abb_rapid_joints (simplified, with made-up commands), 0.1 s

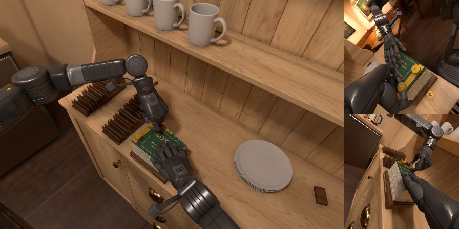R joints 99 69 -116 130 -123 23 -153, 392 -148 64, 18 21 -96, 59 76 27, 30, tips 56 104 74, 27 144 96, 4 154 101, -18 145 97, -40 123 85. L joints 87 15 -80 64 115 -81 -68, 499 -10 110, 1 0 -100, 42 91 1, 11, tips 20 -28 107, 18 -64 108, 7 -45 63, -10 -43 56, -22 -42 51. Torso joints 306. Base. Camera 120 -297 726, 57 31 -76, 51 -86 3
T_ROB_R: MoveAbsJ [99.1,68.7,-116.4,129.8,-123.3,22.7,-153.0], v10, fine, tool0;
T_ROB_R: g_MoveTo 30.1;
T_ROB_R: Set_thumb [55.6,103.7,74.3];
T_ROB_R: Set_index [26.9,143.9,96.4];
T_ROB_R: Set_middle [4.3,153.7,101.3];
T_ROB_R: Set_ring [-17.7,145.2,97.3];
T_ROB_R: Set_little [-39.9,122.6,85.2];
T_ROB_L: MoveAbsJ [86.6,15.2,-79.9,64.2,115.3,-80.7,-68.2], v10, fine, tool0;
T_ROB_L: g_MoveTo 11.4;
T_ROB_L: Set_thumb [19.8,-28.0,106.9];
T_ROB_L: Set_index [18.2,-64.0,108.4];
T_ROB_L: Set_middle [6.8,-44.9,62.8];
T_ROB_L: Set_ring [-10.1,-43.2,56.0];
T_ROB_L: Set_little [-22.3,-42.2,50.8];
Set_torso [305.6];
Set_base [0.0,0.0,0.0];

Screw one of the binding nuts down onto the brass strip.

T_ROB_R: MoveAbsJ [100.0,66.8,-117.5,128.9,-120.7,25.5,-153.8], v80, fine, tool0;
T_ROB_R: g_MoveTo 15.0;
T_ROB_R: Set_thumb [55.6,103.6,74.4];
T_ROB_R: Set_index [26.9,142.6,98.1];
T_ROB_R: Set_middle [5.2,129.1,121.9];
T_ROB_R: Set_ring [-17.8,145.5,97.1];
T_ROB_R: Set_little [-39.8,122.4,85.6];
T_ROB_L: MoveAbsJ [86.4,17.3,-80.2,67.9,113.8,-76.5,-60.6], v150, fine, tool0;
T_ROB_L: g_MoveTo 15.2;
T_ROB_L: Set_thumb [18.8,-24.5,106.8];
T_ROB_L: Set_index [18.3,-66.5,108.4];
T_ROB_L: Set_middle [6.7,-45.1,63.4];
T_ROB_L: Set_ring [-10.2,-43.3,55.9];
T_ROB_L: Set_little [-21.9,-42.3,50.7];
Set_base [0.1,-0.1,0.0];
